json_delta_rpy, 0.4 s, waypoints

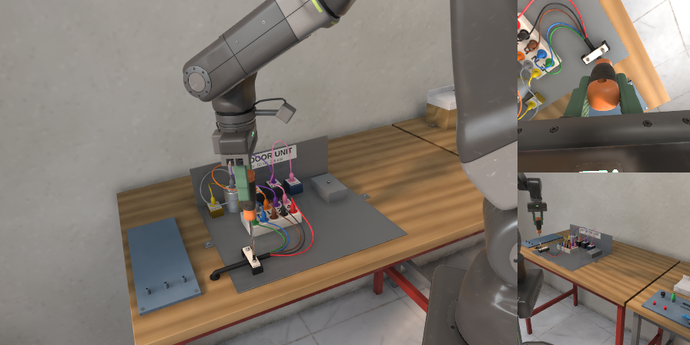R 499 -43 978, -1 1 -100, -33 94 1, 31. Base. Camera 168 496 1333, 43 -78 -46, -89 -44 -10

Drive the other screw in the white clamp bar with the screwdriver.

{"arm": {"position": {"x": 0.0, "y": 0.0, "z": 2.0}, "rotation": {"roll": -0.9, "pitch": -0.1, "yaw": 4.3}, "grip": 0.20}, "base": {"forward": -0.5, "left": -0.1, "turn_left": 0.0}}
